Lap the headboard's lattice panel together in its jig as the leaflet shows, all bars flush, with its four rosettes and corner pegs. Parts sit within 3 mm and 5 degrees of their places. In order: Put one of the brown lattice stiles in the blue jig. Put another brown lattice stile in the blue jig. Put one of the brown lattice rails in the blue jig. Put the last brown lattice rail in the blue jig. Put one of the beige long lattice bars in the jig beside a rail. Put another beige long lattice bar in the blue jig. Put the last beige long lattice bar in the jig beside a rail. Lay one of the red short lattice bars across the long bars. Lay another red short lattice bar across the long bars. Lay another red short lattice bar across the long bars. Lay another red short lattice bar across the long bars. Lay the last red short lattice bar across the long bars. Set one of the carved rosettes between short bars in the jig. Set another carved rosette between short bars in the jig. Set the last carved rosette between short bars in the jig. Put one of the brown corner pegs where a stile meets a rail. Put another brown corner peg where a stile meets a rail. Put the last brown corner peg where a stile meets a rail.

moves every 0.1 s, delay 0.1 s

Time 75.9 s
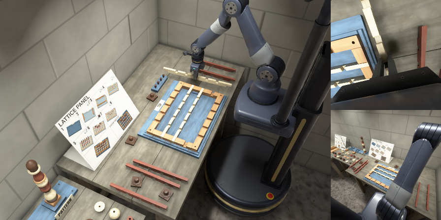C548 R549794588499600501534500594013e588664561

R501487446500469499500
R501497442499467500500
R500501441499467500500
R500501440499467500500
R501501440499467500500
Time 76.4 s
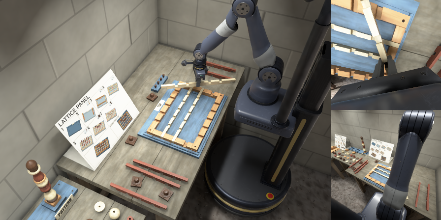C548 R549789560500600501482499598013e590659547

R501501441499467500500
R501501441499467500500
R500503441499467500500
R500511444499468500500
R500519450499472500500
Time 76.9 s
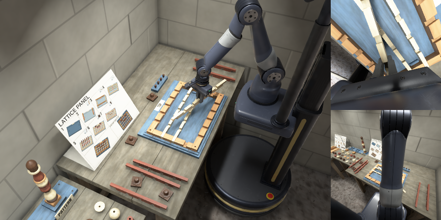C548 R550790525500600501423499564013e588658527

R500521466499481501500
R499518484499491501500
R500511496
R500505500
R501501500500500500500
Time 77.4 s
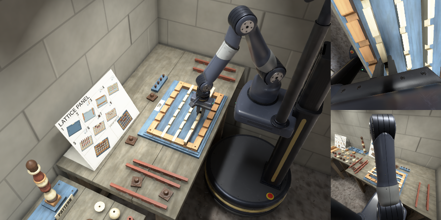C548 R550798512499600500410499544013e583663520

hold
hold
R500501501
hold
hold
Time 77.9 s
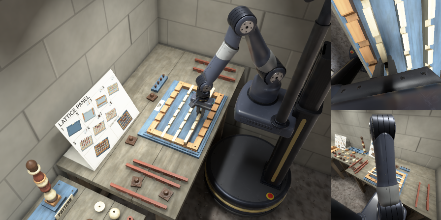C548 R550798512499600500410499544013e582663520

hold
hold
hold
R501501501
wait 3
R501505501
R501509502
R501510501
R501508501
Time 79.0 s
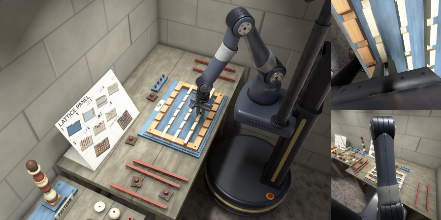C548 R550801512499600500410500544013e580665520

R501507501
R501506501
R501505500
R500506500
R500507500
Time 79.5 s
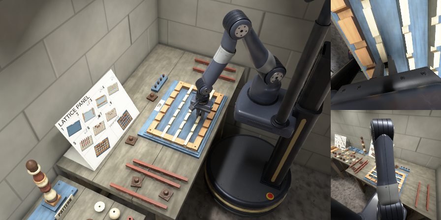C548 R550804512500600500410499544013e578666519

R501507501
R501505501
hold
hold
R501502501501500499511
hold
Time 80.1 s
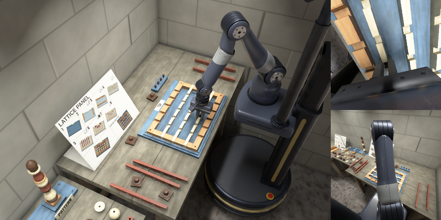C548 R550806512499600499410500544013e576668519

hold
hold
R501495500
R500486500
R500479501
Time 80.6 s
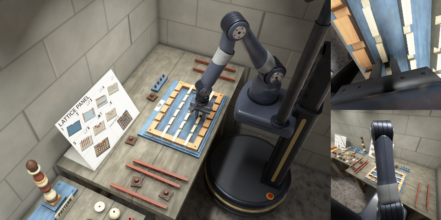C548 R550805512500600500410500544024e576668519

R501478501
R501484501
R501494500
R501499500
hold
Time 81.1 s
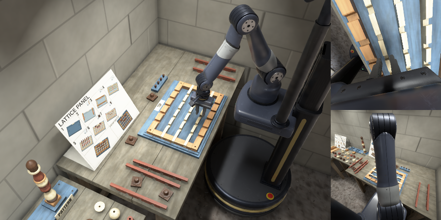C548 R550796512500600500410500544024e584662521

hold
B500503500
B500513500
R500501500 B500527500
B500540500
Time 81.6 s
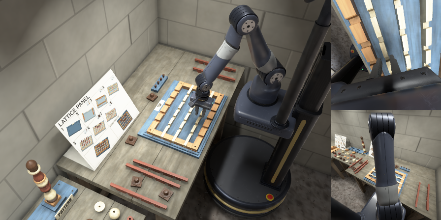C548 R549796509500600500410500544024e583662519

B500550500
B500557500
B501560501
B501559501
B500555500
